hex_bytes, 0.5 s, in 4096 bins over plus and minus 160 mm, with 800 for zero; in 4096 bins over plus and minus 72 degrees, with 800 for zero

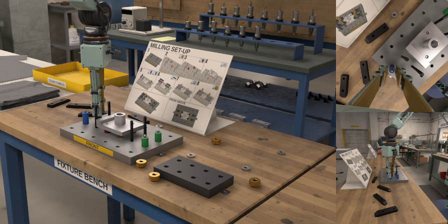R -248 514 1567, 0 100 0, -11 0 -99, 27. Camera 1436, 0 32 95, 100 -1 0

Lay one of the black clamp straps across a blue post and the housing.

7F87E6745800800800BA7
